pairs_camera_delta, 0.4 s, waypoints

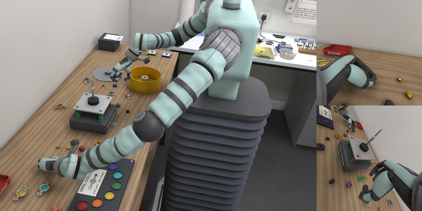R -171 -109 1353, -8 82 57, -91 17 -37, 19, tips 14 17 91, 14 61 92, 6 36 63. L -396 201 1083, -24 6 97, 97 -8 25, 4, tips 13 -26 104, 14 -48 106, 6 -37 55. Base. Camera 822, 7 -82 -57

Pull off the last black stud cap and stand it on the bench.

R: position x=+0 y=+0 z=+0 grip=+1 thumb thumb_x=+0 thumb_y=+0 thumb_z=+0 index index_x=+0 index_y=+0 index_z=+0 middle middle_x=+0 middle_y=+0 middle_z=+0 | L: position x=+0 y=-12 z=-4 rotation rx=-26.3 ry=+2.4 rz=-6.9 grip=-4 thumb thumb_x=+1 thumb_y=-10 thumb_z=-3 index index_x=+1 index_y=+10 index_z=-3 middle middle_x=+0 middle_y=-1 middle_z=-2 | base forward=+0 left=+0 turn_left=+0.0
